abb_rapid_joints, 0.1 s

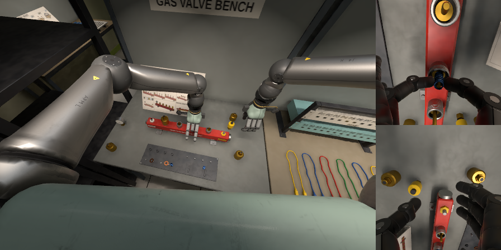R joints 110 45 -130 103 -62 8 -35, 517 -291 178, -1 1 -100, -100 -2 1, 55, tips 0 -37 144, 23 35 146, 0 36 147, -23 36 147. L joints 88 3 -114 76 -66 3 -25, 534 -16 101, 0 0 -100, 98 -17 1, 12, tips 0 16 129, 23 -89 140, 0 -13 131, -23 -90 140. Torso joints 893. Base. Head 2 57. Camera 126 1 746, 54 2 -84, 4 -100 0
T_ROB_R: MoveAbsJ [109.7,44.8,-129.9,103.4,-61.7,8.1,-35.2], vmax, fine, tool0;
T_ROB_R: g_MoveTo 55.4;
T_ROB_R: Set_thumb [0.0,-36.7,144.3];
T_ROB_R: Set_index [23.0,35.3,146.4];
T_ROB_R: Set_middle [0.0,36.3,146.8];
T_ROB_R: Set_ring [-23.0,36.3,146.7];
T_ROB_L: MoveAbsJ [88.1,2.6,-113.6,76.1,-66.2,3.3,-25.3], vmax, fine, tool0;
T_ROB_L: g_MoveTo 11.6;
T_ROB_L: Set_thumb [0.0,16.4,129.2];
T_ROB_L: Set_index [23.0,-89.1,139.6];
T_ROB_L: Set_middle [0.0,-12.9,131.0];
T_ROB_L: Set_ring [-23.0,-89.6,139.7];
Set_torso [892.5];
Set_base [0.0,0.0,0.0];
Set_head [2.5,57.0];

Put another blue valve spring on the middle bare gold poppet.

T_ROB_R: g_MoveTo 55.5;
T_ROB_R: Set_thumb [0.0,-37.6,144.3];
T_ROB_R: Set_index [23.0,35.3,146.0];
T_ROB_R: Set_middle [0.0,36.7,146.9];
T_ROB_R: Set_ring [-23.0,36.2,146.7];
T_ROB_L: g_MoveTo 13.2;
T_ROB_L: Set_thumb [0.0,16.7,128.5];
T_ROB_L: Set_index [23.0,-88.7,139.9];
T_ROB_L: Set_middle [0.0,-13.2,130.5];
T_ROB_L: Set_ring [-23.0,-90.4,139.7];
Set_base [0.0,0.1,0.0];
